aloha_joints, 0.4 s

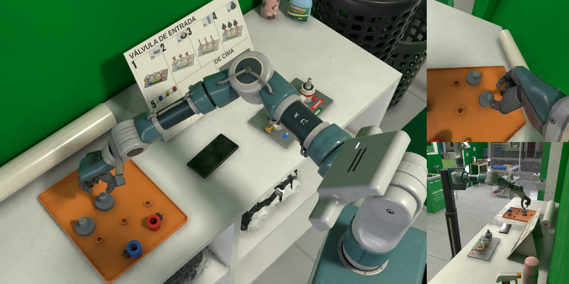R joints 96 31 -122 76 87 -29 29, 683 -88 1001, -2 4 -100, 91 41 0, 20, tips 15 22 124, 15 72 126, 6 43 74, -10 40 66, -21 40 59. Torso joints 810. Base. Camera 147 392 2127, 23 -54 -81, -91 -41 1
[1.684, 0.536, -2.126, 1.326, 1.512, -0.500, 0.514, 0.21, 0.015, 0.022, 0.124, 0.015, 0.072, 0.126, 0.006, 0.043, 0.074, -0.010, 0.040, 0.066, -0.021, 0.040, 0.059, 0.810, 0.000, 0.000, 0.000]

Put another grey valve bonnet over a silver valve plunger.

[1.578, 0.422, -1.986, 1.108, 1.718, -0.558, 0.089, 0.21, 0.014, 0.022, 0.125, 0.015, 0.071, 0.126, 0.005, 0.044, 0.074, -0.010, 0.040, 0.066, -0.022, 0.040, 0.058, 0.810, 0.000, 0.000, 0.000]
